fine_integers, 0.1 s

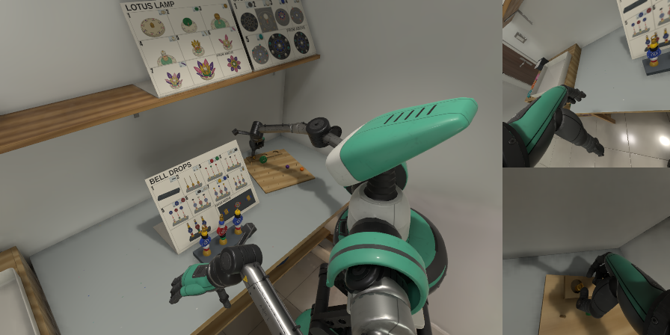R 594 -640 49, 1 0 -100, 26 -97 0, 12, tips 18 28 106, 17 66 108, 6 43 74, -10 40 66, -21 39 60. L 415 299 232, -1 0 -100, -100 0 1, 96, tips 15 12 123, 21 -106 124, 4 -106 125, -13 -107 122, -28 -104 102. Base. Camera 180 654 883, 26 -78 -56, -95 -31 0
59407,-64020,4904,31124,4136,100,1159,1763,2805,10602,1746,6582,10759,612,4347,7408,-972,4031,6632,-2122,3893,5964,41482,29885,23153,22197,-22210,-122,9600,1510,1200,12309,2107,-10568,12422,400,-10622,12529,-1251,-10687,12155,-2813,-10441,10220,0,0,0

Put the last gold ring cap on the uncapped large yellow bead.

59490,-63930,4887,31106,4133,124,1180,1764,2788,10571,1787,6487,10710,578,4356,7449,-1058,3988,6588,-2098,3894,5973,41498,29885,23128,22192,-22206,-125,9600,1510,1199,12309,2107,-10568,12422,400,-10622,12529,-1251,-10687,12155,-2813,-10441,10220,2,-1,0
